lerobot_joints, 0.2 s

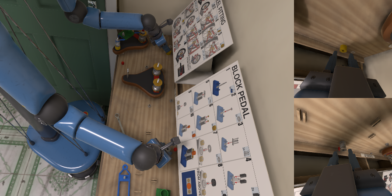R joints 22 13 77 32 -74 114, 583 -296 75, 44 37 -82, -64 77 0, 34. L joints 4 7 84 -11 -58 -161, 597 288 69, 54 20 -82, -34 94 0, 37. Torso joints 815. Base. Camera 432 -544 865, 7 52 -85, 99 3 11
{"right_j1.pos": 21.9, "right_j2.pos": 13.0, "right_j3.pos": 77.1, "right_j4.pos": 31.9, "right_j5.pos": -74.4, "right_j6.pos": 113.7, "right_grip.pos": 36, "left_j1.pos": 4.1, "left_j2.pos": 6.7, "left_j3.pos": 84.4, "left_j4.pos": -10.8, "left_j5.pos": -57.6, "left_j6.pos": -161.1, "left_grip.pos": 39, "t1.pos": 815.3, "forward.pos": 0.0, "left.pos": 0.0, "turn_left.pos": 0.0}

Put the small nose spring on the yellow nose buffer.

{"right_j1.pos": 21.9, "right_j2.pos": 13.0, "right_j3.pos": 77.1, "right_j4.pos": 31.9, "right_j5.pos": -74.4, "right_j6.pos": 113.7, "right_grip.pos": 36, "left_j1.pos": 4.3, "left_j2.pos": 7.3, "left_j3.pos": 82.7, "left_j4.pos": -10.9, "left_j5.pos": -56.4, "left_j6.pos": -160.9, "left_grip.pos": 39, "t1.pos": 815.2, "forward.pos": -0.1, "left.pos": -0.1, "turn_left.pos": 0.0}
